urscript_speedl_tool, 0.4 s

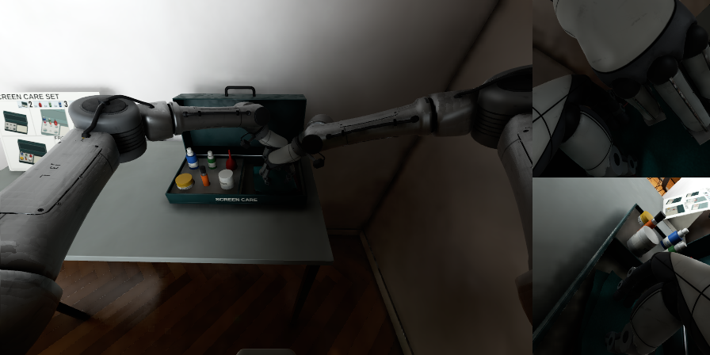R 40 471 500, 1 99 13, -100 0 3, 42, tips 14 22 134, 26 80 135, 7 80 135, -11 43 71. L 43 470 589, 0 99 14, -100 0 3, 42, tips 14 -21 134, 26 -80 135, 7 -79 135, -11 -44 71. Base. Head 0 42. Camera 523, 0 67 74, 100 0 0

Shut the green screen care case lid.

speedl(in_tool([-0.016, -0.004, -0.117, 0.00, 0.00, 0.01]), a=5) # right
rq_move(152) # right
set_thumb([0.000, 0.000, 0.000]) # right
set_index([0.000, 0.000, 0.000]) # right
set_middle([0.000, 0.000, 0.000]) # right
set_ring([0.000, 0.000, 0.000]) # right
speedl(in_tool([-0.016, -0.003, -0.118, 0.00, 0.00, -0.01]), a=5) # left
rq_move(150) # left
set_thumb([0.000, 0.000, 0.000]) # left
set_index([0.000, 0.000, 0.000]) # left
set_middle([0.000, 0.000, 0.000]) # left
set_ring([0.000, 0.000, 0.000]) # left
set_base([0.000, 0.000, 0.000])
set_head([0.00, 0.00])
